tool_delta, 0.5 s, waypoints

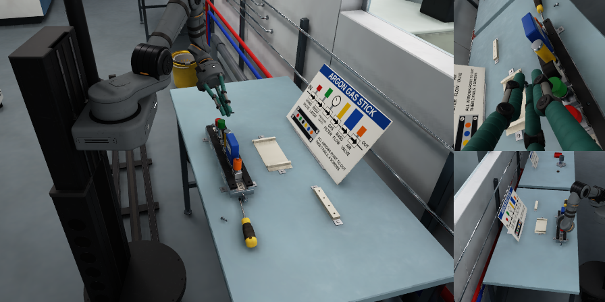R -1 692 1187, 36 48 -80, -91 -2 -42, 13. Base. Camera 846, 0 59 81, 100 0 0

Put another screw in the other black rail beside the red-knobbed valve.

R485520426488522390497 B500500500
